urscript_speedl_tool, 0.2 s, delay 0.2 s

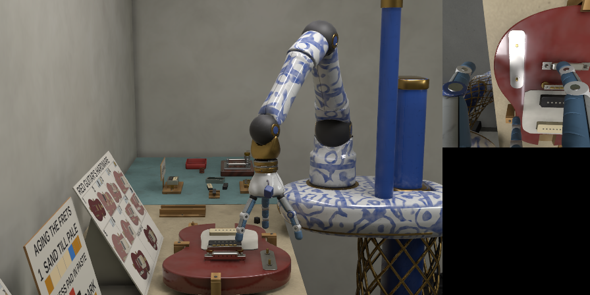R 110 490 1475, 3 100 -8, -86 6 50, 142, tips 0 -82 146, 71 41 147, -71 41 147. Base. Camera 600, 0 19 98, 100 1 0

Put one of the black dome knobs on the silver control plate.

speedl(in_tool([0.000, 0.000, 0.000, 0.00, 0.00, 0.00]), a=5)
rq_move(0)
set_thumb([0.000, 0.000, 0.000])
set_index([0.000, 0.000, 0.000])
set_middle([0.000, 0.000, 0.000])
set_base([0.000, 0.000, 0.00])
